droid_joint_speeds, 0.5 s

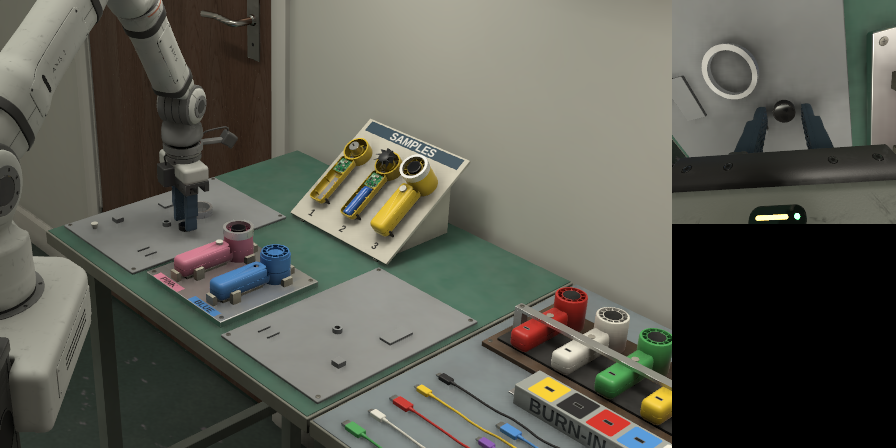R joints 21 54 95 1 32 37, 591 -205 21, 0 1 -100, -85 -52 0, 38. Torso joints 550. Base. Camera -1230 -451 942, 89 -1 -45, 0 -100 2

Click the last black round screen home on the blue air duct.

[0.00, 0.01, 0.01, -0.02, -0.03, 0.02, 0.81, 0.000, 0.000, 0.000, 0.000]
